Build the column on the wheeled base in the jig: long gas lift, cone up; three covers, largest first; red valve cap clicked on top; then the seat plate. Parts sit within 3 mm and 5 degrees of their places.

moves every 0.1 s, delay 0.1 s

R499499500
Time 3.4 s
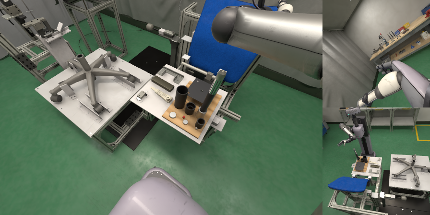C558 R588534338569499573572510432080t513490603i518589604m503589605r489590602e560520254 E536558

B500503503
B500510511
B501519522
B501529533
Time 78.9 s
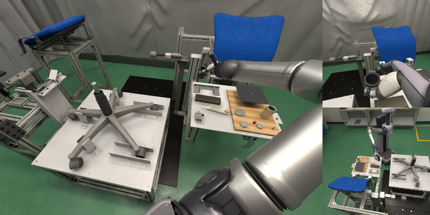C548 R554589392444565552568500573034t513514604i520560605m505561605r491536547e582535283 E465548

R468497507501497500500e528564513
R469497506500496500500e526573515
R467498506500495500500e514567519
R457498508500494500500e499562527
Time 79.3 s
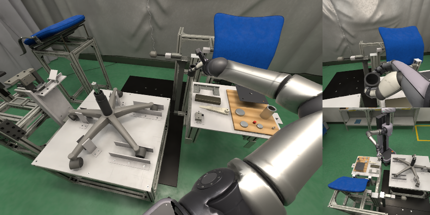C548 R542589394442564550565500576034t513514604i520560605m505561605r491536547e588550288 E465548

R439498510500493500500
R422498511500491500500e468567548
R410497510500490500500e454555550
R404497506501489500500e448534546
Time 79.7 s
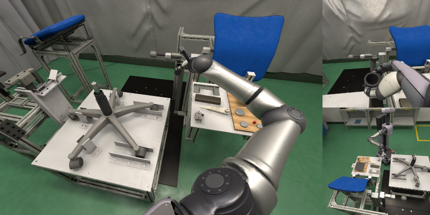C548 R523589398438564544558501581034t513514604i520560605m505561605r491536547e585572299 E465548

R402496502501489500500e446514541
R403496498501489500500e446504535
R405496495501489500500e443503531
R406497492501489500500
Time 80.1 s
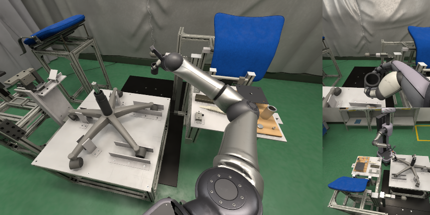C548 R492588398433565536548500588034t513514604i520560605m505561605r491536547e568581313 E465548

R406499488501489500500
R407500485500490500500
R407500482500490500500e433502512
R411500480500490500500e433502507
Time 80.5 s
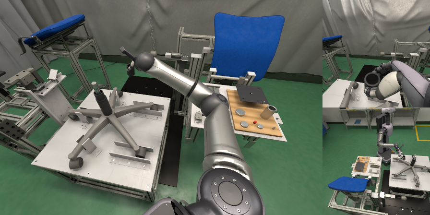C548 R465588395429565529538500593034t513514604i520560605m505561605r491536547e548581321 E465548

R417500480501490501500
R430500482501492501500
R447500486501494501500
R465500490500496500500
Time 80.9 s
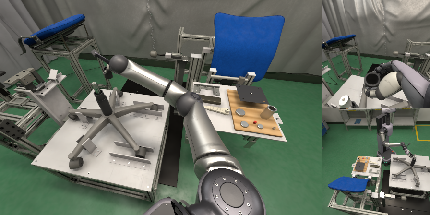C548 R437588389426564521528500596034t513514604i520560605m505561605r491536547e527581323 E465548

R481499494
Rt502512499m500493498r500501500
R498499498
hold
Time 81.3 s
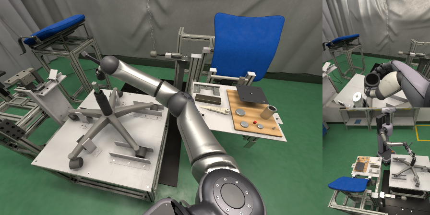C548 R428588387426564518524500597034t513514604i520560605m505561605r491536547e520580322 E465548

hold
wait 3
R501498497t500512498
hold
hold
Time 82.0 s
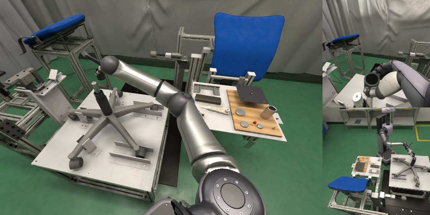C548 R428588387426564518524500597034t514514605i520560605m505560605r491537547e520580322 E465548

hold
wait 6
R493499497500500498500
R484499496500500496500
R473499494500500492500t499512498i500495499
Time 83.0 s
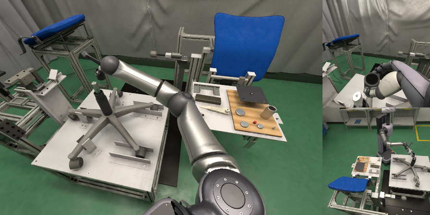C548 R428588387426565518524500597034t514514605i520560605m505560605r491537547e520580322 E465548

R466500492500500490500
R469506493500500491500
R477512494500500493500
R488518497
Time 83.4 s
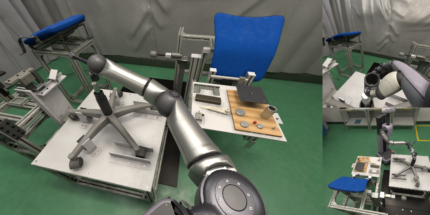C548 R419589385432571518524498597033t513514605i520560605m505560605r491537547e508576319 E465548

R495521498
R499529498e500518499
R500535498
R500536498
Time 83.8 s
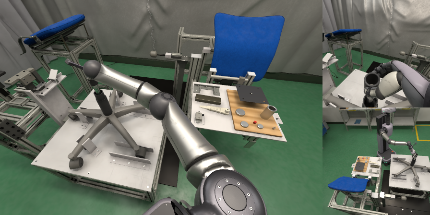C548 R416596385435574518524498597033t512514605i520560605m505560605r491537547e504578318 E465548

R500531498
R500523498
R500517499
R500513499
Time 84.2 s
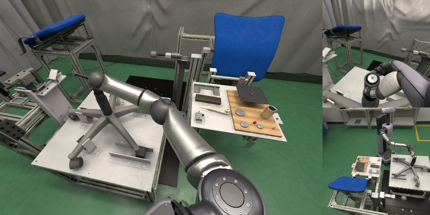C548 R416607384435574518524497597033t512514605i520560605m505560605r491537547e505584317 E465548

R500512499
R500512499t502512498
R500512499
R500513499
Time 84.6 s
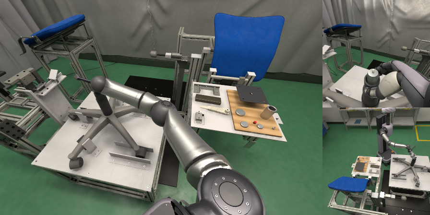C548 R416612384435574518524498597033t513514605i520560605m505560605r491537547e505586317 E465548

R500512498
hold
R500503498
hold
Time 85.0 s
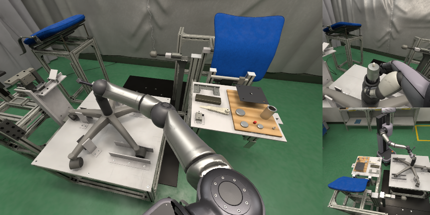C548 R416616384435574518524498597033t514514605i520560605m505560605r491537547e505588317 E465548

hold
hold
Rt499512498
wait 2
R501500499t499506499i500497500m500496499
R503500499t501500500i500499500m500499500
R511498497t500499500i500501500m500502500
R522495494t500498500i500503500m500503500
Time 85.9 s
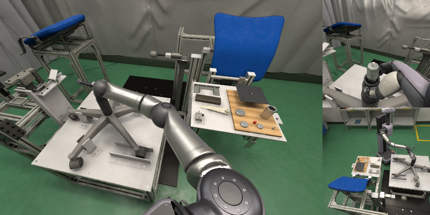C548 R416616384435573518524497597034t514513605i521561605m506560605r491537547e506588317 E465548

R538491494t499497500i500504500m500504500e546505513
R553488496500501500500t499493500i500509500m500509500r500499502e558505513
R565487504500502500500t499491500i499512500m500512500r500499504e564503510
R573488512499504500500t499493500r500499504e566499506
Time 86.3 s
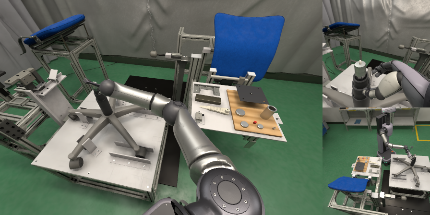C548 R426615383435573518524497597044t514509605i521566606m506566605r491536548e518589320 E465548

R577488518499504500500r500499504e564496502
R579489520499505500500t499499500r501499504e564494497
R579489519500505500500e562491493
R579490517500505500500r500499502e560490489
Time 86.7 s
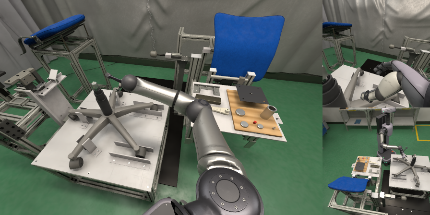C548 R451611388435574521529498596060t513503605i520575606m506575605r491535553e539589322 E465548

R580490515500505500500e558490485
R581491513499505500500
R581491510499505500500r500500501
R581492507500505499500
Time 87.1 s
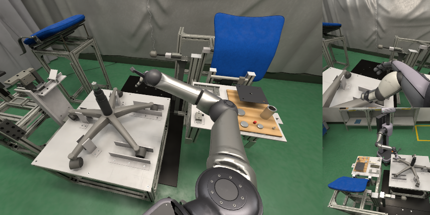C548 R477608394437573524534498594060t513503605i520575606m506575605r491534555e558585317 E465548

R581492503500505499500
R582493499500505500500
R582493496499505500500
R582494493499506500500
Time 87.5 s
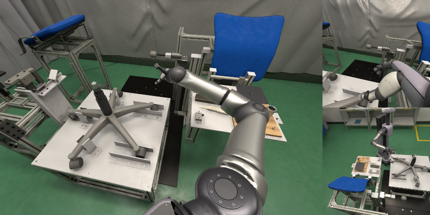C548 R504606396438574528540498592060t513503605i520575606m506575605r491534556e575579309 E465548

R581495489499506500500
R581496486500506500500
R580496482500505500500e530472454
R579496479500505500500e525472455
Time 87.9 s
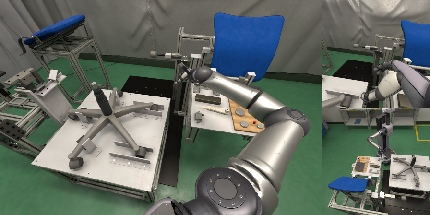C548 R531605393440574531546499589060t513503605i520575606m506575605r491534556e588572295 E465548

R578497475499505499500
R577497472499505499500
R576499469499505500500
R575499466500506500500
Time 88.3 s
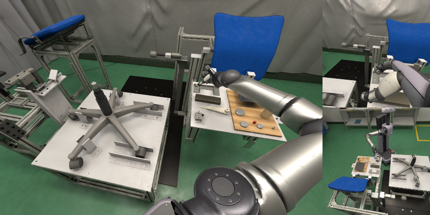C548 R554604387442574534550499587060t513503605i520575606m506575605r491534556e596563280 E465548

R573500463500506500500
R571500460500505500500e509500452
R570501457499505500500
R568502455499505500500
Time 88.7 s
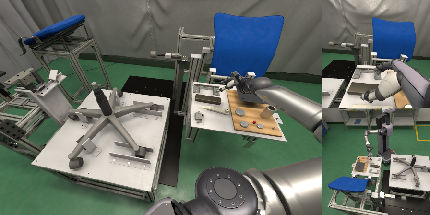C548 R579604376444574538555500583060t513503605i520575606m506575605r491534556e600560264 E465548

R566502453499505500500
R565503451500504500500e502526458
R564504450500504499500e499526460
R563505450499504499500e497523466
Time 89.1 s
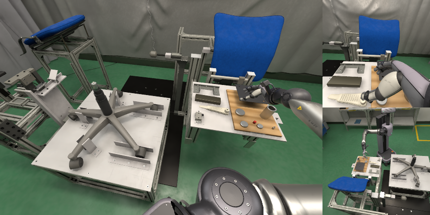C548 R604604360446574541561500579060t513503605i520575606m506575605r491534556e601566249 E465548

R560508455499504500500e497523476
R556512461499503500500
R544514472
R531514483
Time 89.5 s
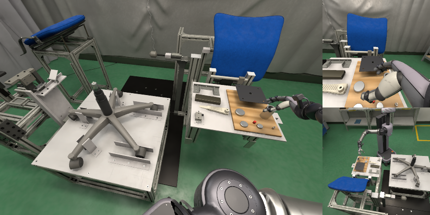C548 R625607344448574543564500577060t513503605i520575606m506575605r491534556e601574240 E465548

R517510492500501500500
hold
hold
hold
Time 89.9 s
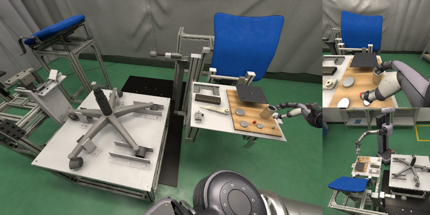C548 R633611340449574543565501576060t513503605i520575606m506575605r491534556e600579240 E465548

R499499500
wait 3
R498499501
hold
hold
R498499501
hold
hold
Ri500501500
Rt500497500i498505500m499491498
Rt500492500i496509500m498472485
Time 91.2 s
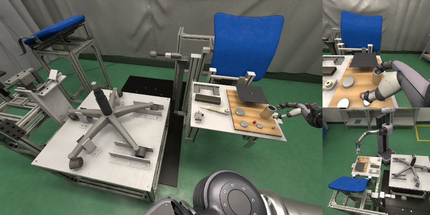C548 R633611340449574544565500576060t513503605i520575606m506575605r491534556e600579240 E465548

Rt500489499i494511499m499466469
Rt500490498i495508498m501474466
Rm501489476
hold
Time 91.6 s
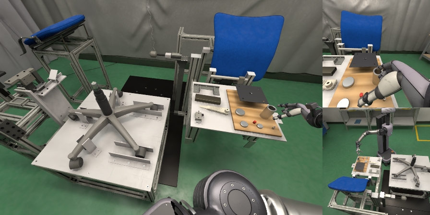C548 R633611340449574544565500576059t513492604i514587605m504540576r491534556e600579240 E465548

Rt500499500m500499494
hold
hold
hold
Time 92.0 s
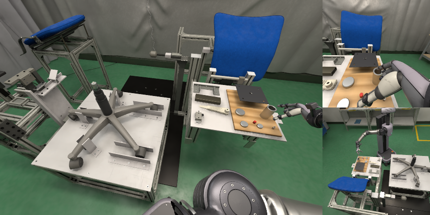C548 R633611340449574544565500576060t512489603i513587605m505536563r491534556e600579240 E465548

R499506500t500508502i500491501
R499513500t500513502i500488501
R499522500500500499500t500512501i500489500
R499529500
R499534500t500505499i499493499
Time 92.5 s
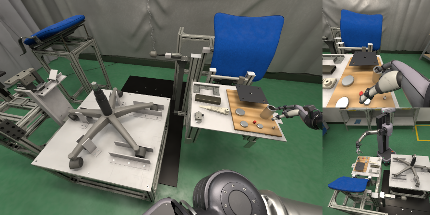C548 R633613340449574544565500576046t512498605i513576607m505536563r491534556e600581240 E465548

R499535500t500504499i500489500
R499531500t500508499i500489500
R498524500t500509500e496520503
R498514500t500509500i500494500e496517502
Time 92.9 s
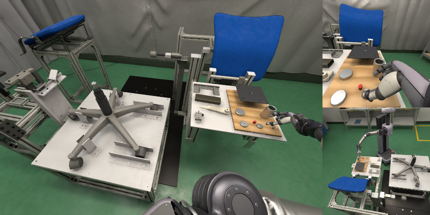C548 R633625340449574544565500576030t513507605i513564606m505536563r491534556e599587241 E465548

R499507500t500510500e497510501
Rt500502499i500495499m500500499r500500499e499503501
R499500500t501506499i501491498m500500498r500500498
Rt500501500i500499500m500501500r501500500
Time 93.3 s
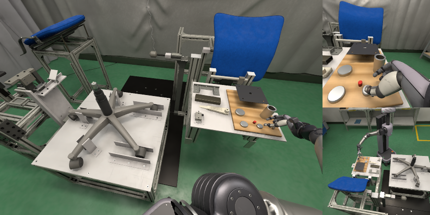C548 R633630340449574544565500576017t513517605i513559606m505536563r491534556e599591241 E465548

Rt500505500i500497500m500501500r501500500
Rt499502500i499504501m500500501r500500501
hold
hold
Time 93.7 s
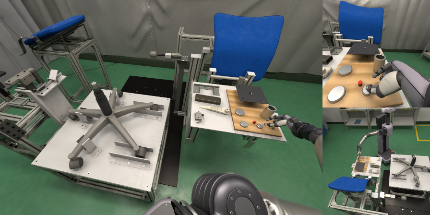C548 R633630340449574544565500576012t513521604i513556605m505537562r492534555e599591241 E465548

R495503503
R491508507
R485515512
R482519515
R482518515
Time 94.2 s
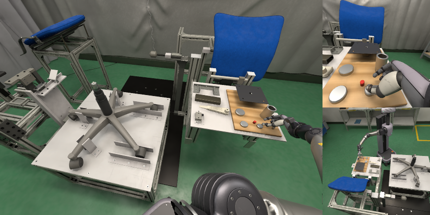C548 R631632342449574544565500576013t512521604i513557606m505536562r492534555e599592242 E465548

R485514512
R490508507
hold
hold
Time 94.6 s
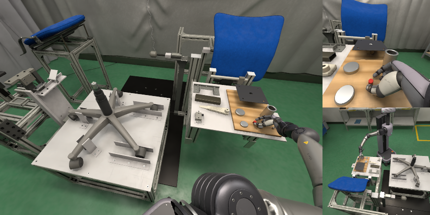C548 R627637346449574544565500576013t512521604i513557606m505536562r492534555e598594244 E465548

hold
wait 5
Rt500504500i500494500
hold
Rt500504500i500494500
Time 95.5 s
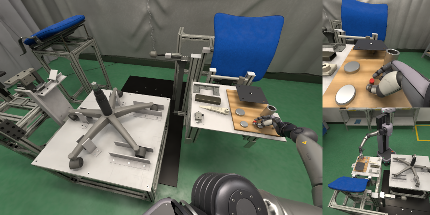C548 R626638346449574544565500576011t512522604i513556606m505536562r492534555e598594244 E465548

Rt500504500i501494500
Ri501494500
Rt500504500i501493499
Rt500503499i500495498
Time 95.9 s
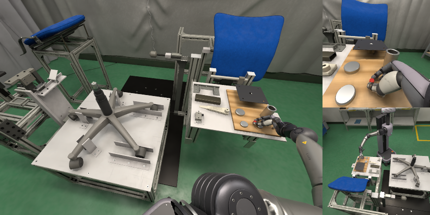C548 R626638346449574544565500576004t512526605i513549606m505536562r492534555e598594244 E465548

Rt501507498i501492497m500500498r500500498
Rt501509497m500500497
Rt501510497i501492497r500500497
Rm500500497
